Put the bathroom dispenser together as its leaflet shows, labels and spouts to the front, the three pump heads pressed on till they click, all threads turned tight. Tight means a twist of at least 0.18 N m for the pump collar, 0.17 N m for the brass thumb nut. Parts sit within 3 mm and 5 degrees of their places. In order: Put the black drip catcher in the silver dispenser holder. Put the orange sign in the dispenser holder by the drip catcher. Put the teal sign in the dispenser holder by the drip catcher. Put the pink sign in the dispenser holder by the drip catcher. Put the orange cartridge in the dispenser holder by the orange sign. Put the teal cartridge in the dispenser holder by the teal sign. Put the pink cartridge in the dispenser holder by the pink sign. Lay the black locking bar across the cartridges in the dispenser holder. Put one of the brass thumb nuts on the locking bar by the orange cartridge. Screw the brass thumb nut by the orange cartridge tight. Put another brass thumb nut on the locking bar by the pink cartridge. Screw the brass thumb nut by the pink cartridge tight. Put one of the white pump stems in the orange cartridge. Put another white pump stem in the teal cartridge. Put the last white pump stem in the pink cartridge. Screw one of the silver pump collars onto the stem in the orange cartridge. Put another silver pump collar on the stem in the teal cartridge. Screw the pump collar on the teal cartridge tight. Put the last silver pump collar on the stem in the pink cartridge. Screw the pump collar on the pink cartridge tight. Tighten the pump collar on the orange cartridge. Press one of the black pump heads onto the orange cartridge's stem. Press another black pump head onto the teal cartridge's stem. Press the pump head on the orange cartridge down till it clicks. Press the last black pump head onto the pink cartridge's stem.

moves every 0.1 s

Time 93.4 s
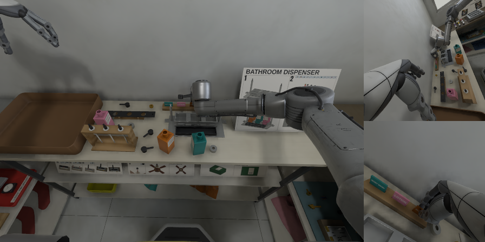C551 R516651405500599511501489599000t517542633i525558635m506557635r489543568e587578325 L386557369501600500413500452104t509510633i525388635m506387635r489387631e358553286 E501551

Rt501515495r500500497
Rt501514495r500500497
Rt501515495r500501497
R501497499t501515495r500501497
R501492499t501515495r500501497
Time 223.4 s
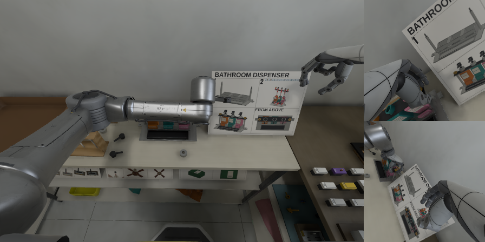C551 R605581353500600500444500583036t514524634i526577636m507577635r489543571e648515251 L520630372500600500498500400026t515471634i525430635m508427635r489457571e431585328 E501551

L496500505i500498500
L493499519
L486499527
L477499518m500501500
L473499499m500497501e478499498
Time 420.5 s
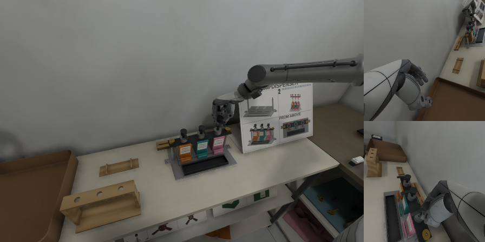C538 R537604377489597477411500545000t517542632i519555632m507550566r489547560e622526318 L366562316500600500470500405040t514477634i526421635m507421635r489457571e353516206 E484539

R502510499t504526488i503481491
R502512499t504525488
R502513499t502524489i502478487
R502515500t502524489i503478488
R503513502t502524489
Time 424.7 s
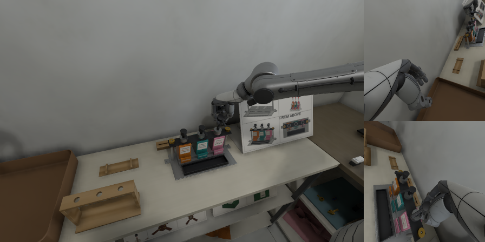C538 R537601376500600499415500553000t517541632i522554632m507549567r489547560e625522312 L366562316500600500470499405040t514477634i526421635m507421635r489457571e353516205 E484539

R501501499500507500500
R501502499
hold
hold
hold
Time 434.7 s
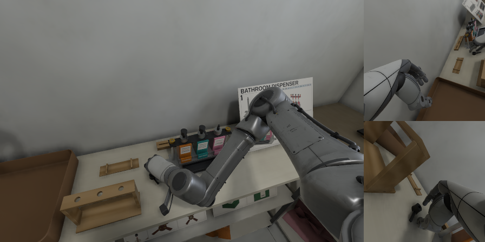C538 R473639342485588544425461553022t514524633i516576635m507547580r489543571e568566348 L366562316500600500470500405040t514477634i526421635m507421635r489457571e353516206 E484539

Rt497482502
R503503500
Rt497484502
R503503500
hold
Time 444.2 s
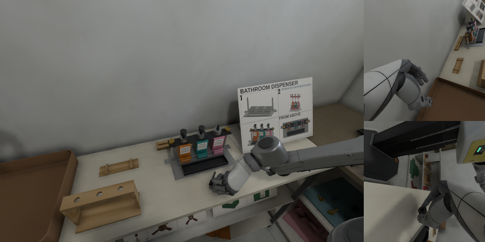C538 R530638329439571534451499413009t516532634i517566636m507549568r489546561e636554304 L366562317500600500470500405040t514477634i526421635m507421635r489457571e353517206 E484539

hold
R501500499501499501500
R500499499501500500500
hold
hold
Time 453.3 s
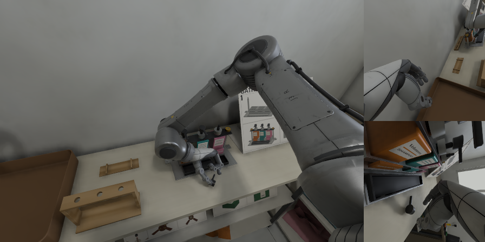C538 R529631333546578457571497570023t514523634i516579635m507547580r489543571e549533348 L366562316500600500470500405040t514477634i526421635m507421635r489457571e353517205 E484539

hold
R502501499
hold
hold
hold
R500508499500495500500
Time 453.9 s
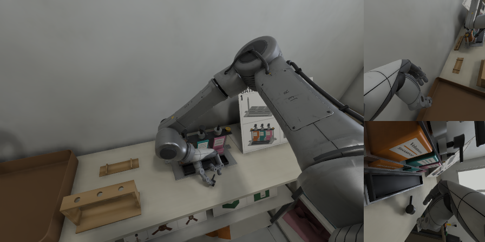C538 R529631333546578457572497570023t514523634i516579635m507547580r489543571e549534348 L366562316500600500470500405040t514477634i526421635m507421635r489457571e353517205 E484539

R500516498500490500500
R501518498500492500500
R501515499
R501513500
R501510500
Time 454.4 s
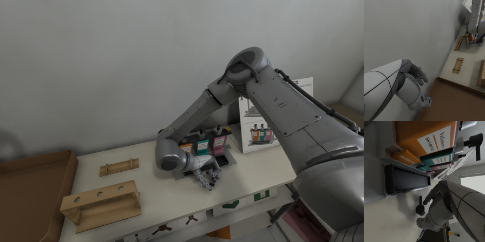C538 R529640333550577461564497576023t514523634i516579635m507547580r489543571e545540349 L366562316500600500470500405040t514477634i526421635m507421635r489457571e353517205 E484539

R501505499
hold
hold
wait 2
R502499500
hold
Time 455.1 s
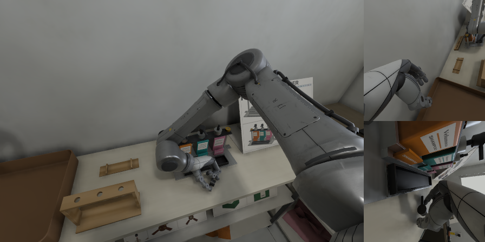C538 R530641333550578461564497576023t514523634i516579635m507547580r489543571e545541349 L366562316500600500470500405040t514477634i526421635m507421635r489457571e353517205 E484539

hold
R501499499
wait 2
Rt501504500i500497500
Rt501505500i500496500
Rt501505500i500496500
Rt501504500i500496500
Rt501504500i500496500
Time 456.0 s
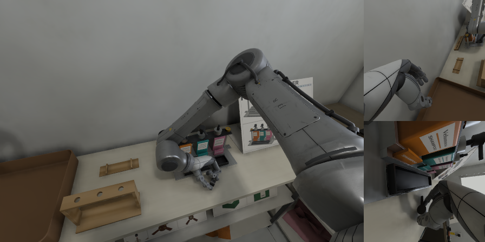C538 R530641333550578461564497576017t515528634i516575635m507547580r489543571e545541349 L366562316500600500470500405040t514477634i526421635m507421635r489457571e353517205 E484539

Rt501504500i500496500
Rt501504500i500495500
Rt501504500i500495500
Rt500501500i499500500
Rt500503499i500496499m500500499
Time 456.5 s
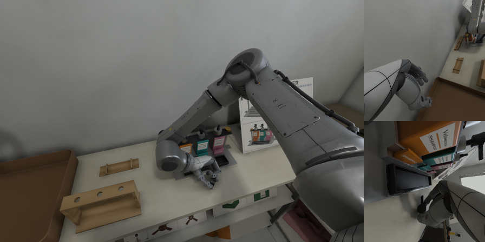C538 R530641333550578461564497576010t516533634i516570636m507547580r489543571e545541349 L366562316500600500470500405040t514477634i526421635m507421635r489457571e353517205 E484539

Rt500508498i501491498m500500497r500501497
Rt501511497i502488497m500500496r500500497
Rt501510497r500500497
Rt501512497i502488497m500500497r500500497
Rt501512497m500500497r500500497
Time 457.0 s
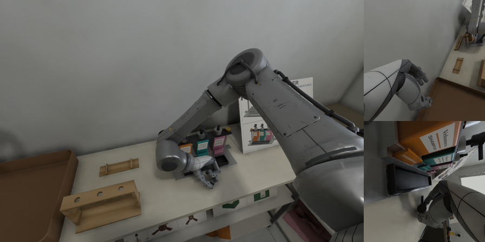C538 R530641333550578461564497576008t516534634i517569635m507547576r489544567e545541349 L366562316500600500470500405040t514477634i526421635m507421635r489457571e353517205 E484539

Rt501512497i502488496m500500497r500500497
Rt501512497i502487496m500500497r500501497
R500497499501500501500t501512496m500500497r500501497
R499492499t501513496m500500497r500501497
R493488498503502504500t501512496m500500497r500501498
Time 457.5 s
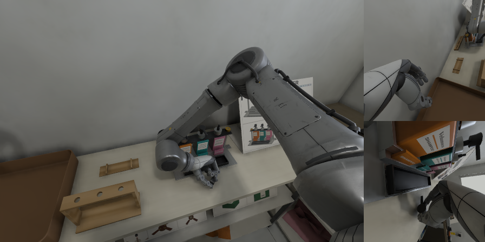C538 R529640333549578462564496576007t516535634i517568635m507547571r489545562e545539349 L366562316500600500470499405040t514477634i526421635m507421635r489457571e353517205 E484539

R483486495507505510500t501512497m500501497
R476486492512507514500t501512497r500502499
R473486491515509516500t501512497
R474488491518511517500t501512496
R478490491519512517500t501512496e493488497
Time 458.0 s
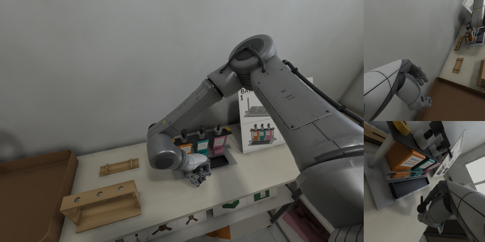C538 R516633330523595477575497566008t516534634i517568635m507548568r489547560e545532348 L366562316500600500470500405040t514477634i526421635m507421635r489457571e353517205 E484539

R481493491520512516500t501512496
R484495492520512514500t501512497
R484497492521512512500t500512497
R482499492522512512500t500512497
R478502492522511512500t501512497
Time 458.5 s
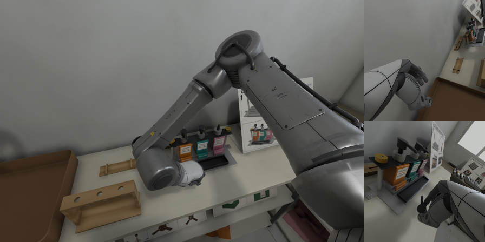C538 R504631327496599514588497547008t516534634i517568635m507548568r489547560e534531346 L366562316500600500470499405040t514477634i526421635m507421635r489457571e353517205 E484539

R473505493523510512500t501512497
R470508494523509512500t501512496
R470511495523508514500t500512496
R474512495522506514500t500512496
R479512495519505513500t500512497
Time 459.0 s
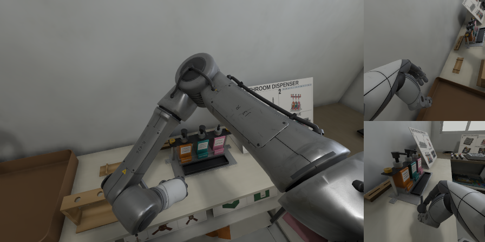C538 R489635326481584551595502532008t516535634i517568635m507548568r489547560e510542339 L366562316500600500470499405040t514477634i526421635m507421635r489457571e354517205 E484539

R484509496514503511500t500512497
R489507497510502508500t500512497
R495504498506501504500t500512497
Rt500512497
R501499500501500501500t500512496
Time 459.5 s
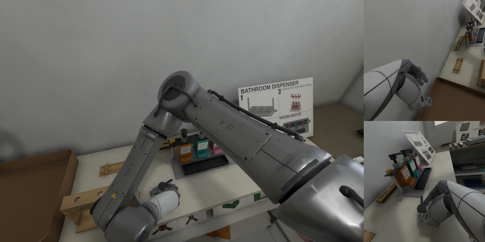C538 R482638326472568568595510529008t516534634i517568635m507548568r489547560e502549335 L367562316500600500470500405040t514477634i526421635m507421635r489457571e354517206 E484539

Rt500512496
Rt500512496
R501501499t500512497
R501503499t500512497
R501505500t500512497
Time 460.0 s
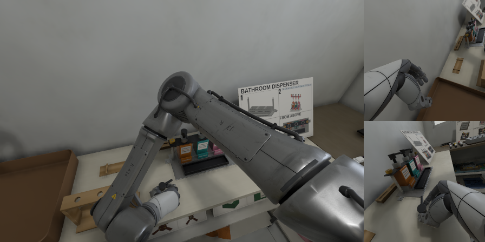C538 R482639326472568568595510529008t516534634i517568635m507548568r489547560e502550335 L367562316500600500470500405040t514477634i526421635m507421635r489457571e354517206 E484539

R501505500t500512497
R501504499t500512497
R501503499t500512496
R501502499t500512496
Rt500512496
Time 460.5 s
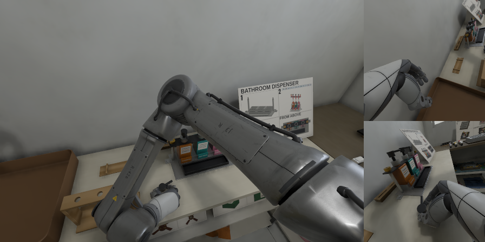C538 R482641326472568568595510529008t516534634i517568635m507548568r489547560e502551334 L367562316500600500470500405040t514477634i526421635m507421635r489457571e354517206 E484539

R501499500t500512497
Rt500512497
Rt500512497
Rt500512496
Rt500512496
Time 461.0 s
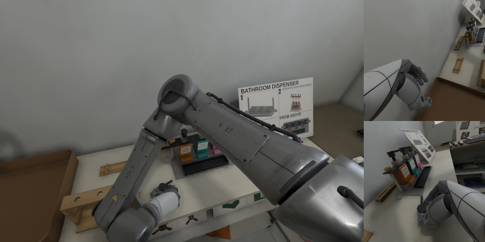C538 R482641326472568568595510529008t516534634i517568635m507548568r489547560e502551334 L367562316500600500470500405040t514477634i526421635m507421635r489457571e354517206 E484539

R501500499t500512496
Rt500511497
Rt500505499i501494499
Rt500500501i499500500
Rt500499500i500501500
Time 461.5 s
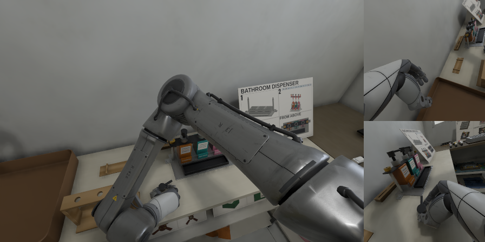C538 R482641326472568568595510529009t516533634i517568636m507548568r489547560e502551334 L367562316500600500470500405040t514477634i526421635m507421635r489457571e354517206 E484539

hold
Rt500500499i500502500
Ri500503500
Rt499496500i499507500m500500501r500499501
Rt499494500i499508500m500499506r500498505
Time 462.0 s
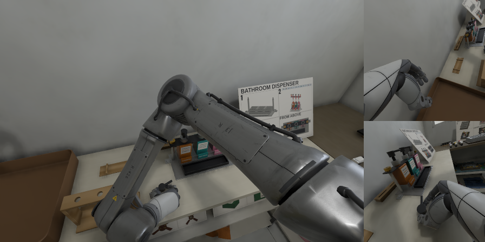C538 R482641326472568568595510529012t515531634i517571635m507548568r489547561e502551334 L367562316500600500470500405040t514477634i526421635m507421635r489457571e354517206 E484539

Ri499508500m500498508r500497507
Ri499508500m500499508r500498507
Ri499506501m500500506r500499505
Ri498505501r500500504
hold
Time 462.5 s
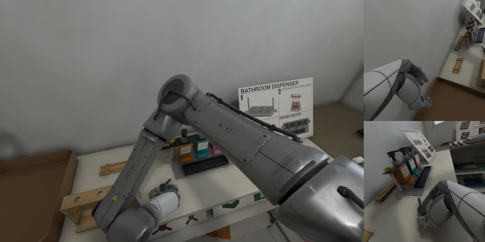C538 R482641326472568568595510529020t514526634i517576635m507547579r489544571e502551334 L367562317500600500470500405040t514477634i526421635m507421635r489457571e354517206 E484539

Rr500500501
hold
R502499498i498505501m500500501
R503498497
R503496496i499503501
R503493494
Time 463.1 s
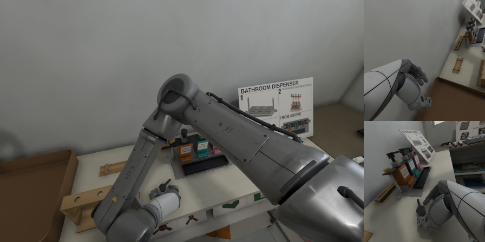C538 R482640325472568568595510529022t514525634i515580636m507547580r489544571e502551334 L367562316500600500470499405040t514477634i526421635m507421635r489457571e354517206 E484539

R505488492499501500500i500498500e497491499
R507485491499503500500i501496499e493481495
R512482495496508502500i501496499e506477503
R517480502492514504500e528478516
R524477509488519505500e541467520
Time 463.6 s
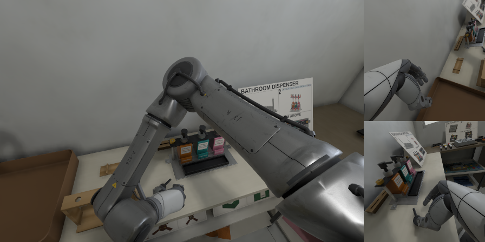C538 R489631323479573565598515514020t514525634i516577635m507547580r489544571e506542337 L367562317500600500470500405040t514477634i526421635m507421635r489457571e354517206 E484539

R528474512487522507500i500499500e550462519
R529471511487524508500e560466519
R530470510488524508500
R531470511488524509500
R533470512489524509500
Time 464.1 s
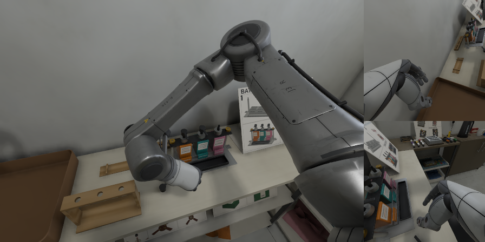C538 R505616328493585553590528467020t514525634i516576635m507547580r489544571e538525345 L367562316500600500470500405040t514477634i526421635m507421635r489457571e353517205 E484539

R534469512490524509500
R535467511491524508500
R537466512491524508500
R538465513492525508500
R538466514493525507500
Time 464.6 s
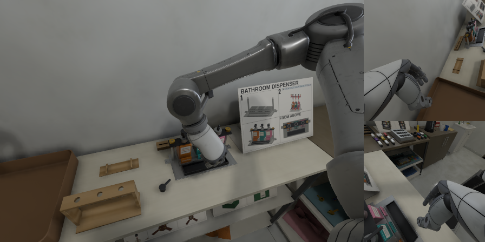C538 R523599334501592539561531427020t514525634i516576635m507547580r489544571e578517341 L366562316500600500470500405040t514477634i526421635m507421635r489457571e353517205 E484539

R538467516493526507500
R538469518493526507500
R538470519494527507500e548496470
R537471520495527506500e541496471
R537472522496528505500
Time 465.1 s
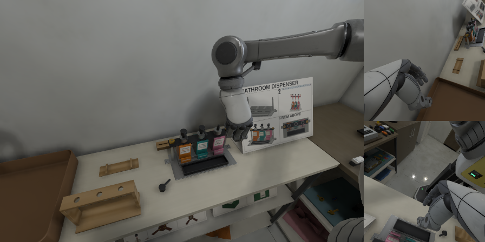C538 R540584343504596528520526406020t514525634i516576635m507547580r489544571e607515326 L366562316500600500470500405040t514477634i526421635m507421635r489457571e353517205 E484539

R538474523496528505500
R538473525496529505500
R538471526496529505500
R537470525495528505500
R534470522494526506500
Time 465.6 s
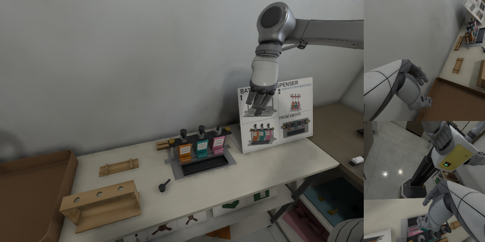C538 R560569356506599516468517407020t514525634i516576635m507547580r489544571e620516314 L366562316500600500470500405040t514477634i526421635m507421635r489457571e353517205 E484539

R529472519493522506500
R521477514494516505500
R514484509496511504500
R508491505498507502500
R504496501
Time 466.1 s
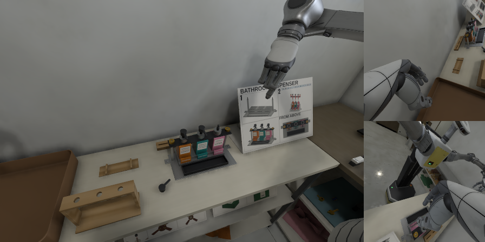C538 R569559363499600505442504419020t514525634i516576635m507547580r489544571e623517311 L366562316500600500470499405040t514477634i526421635m507421635r489457571e353517205 E484539

hold
R500499499
hold
B496497500
B486490501
B474480501
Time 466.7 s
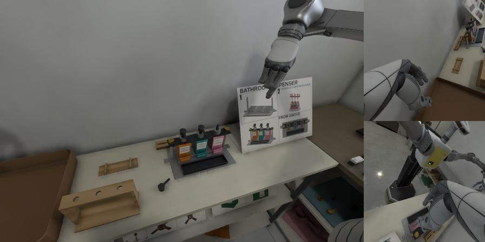C539 R570559362500600505442504419020t514525634i516576635m507547580r489544571e625517310 L366563316500600499470499405040t514477634i526421635m507421635r489457571e354517204 E484539

B464473501
B459469501
B459468502
B463472502
B472479501
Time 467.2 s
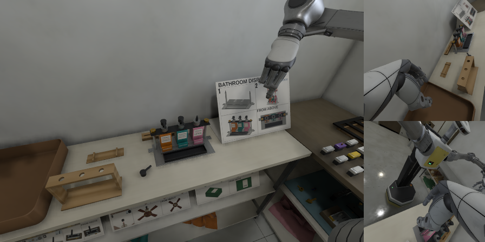C538 R569558363499600506442504419020t514525634i516576635m507547580r489544571e623517311 L366561316499600500470500405040t514477634i526421635m507421635r489457571e353517205 E484539

B485489500
hold
hold
hold
hold
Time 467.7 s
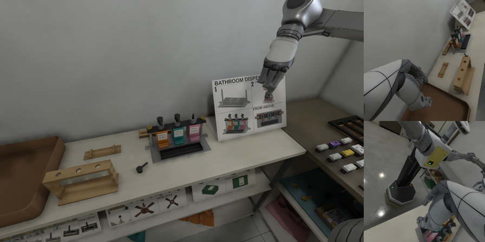C539 R570559363500600505442504419020t514525634i516576635m507547580r489544571e624517311 L366563317500600499470499405040t514477634i526421635m507421635r489457571e354517205 E484539

hold
hold
hold
hold
hold
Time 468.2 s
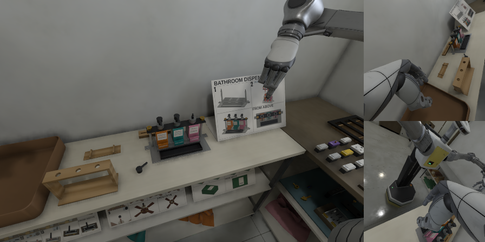C538 R570559363500600505442504419020t514525634i516576635m507547580r489544571e623517311 L366562316500600500470499405040t514477634i526421635m507421635r489457571e353517206 E484539

L502500499
L511505501500497500500
L522513505500495500500
L534521511500494500500
L542527514500495500500
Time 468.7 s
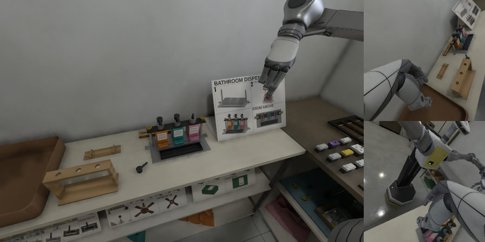C538 R570559363500600505442504419020t514525634i516576635m507547580r489544571e623517311 L374568319500600499476499403040t514477634i526421635m507421635r489457571e352517209 E484539

L546528515501496500500
L547528514501496500500
L547528514501495500500
L547528514501493500500e501502544
L547528515501490500500
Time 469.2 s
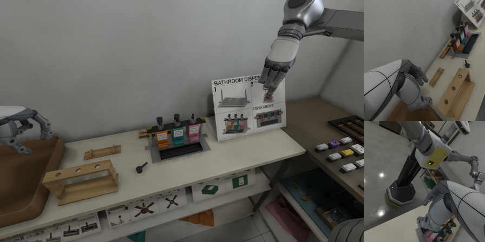C538 R570559363500600505442504419020t514525634i516576635m507547580r489544571e623517311 L399583328499600499485499401040t514477634i526421635m507421635r489457571e351518227 E484539

L547527515501488499500
L547528515501484499500
L547528515501481500500
L547527514501478500500e525516573
L546527514501475500500
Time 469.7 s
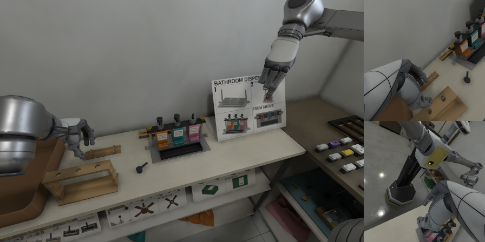C539 R570559363500600505442504419020t514525634i516576635m507547580r489544571e623517311 L424599336500600499517499401040t514477634i526421635m507421635r489457571e358525260 E484539

L545528514501472500500
L543531514500470500500
L538533512500468501500e555525565
L534535510500467501500e555527555
L527535508501467501500e551531543
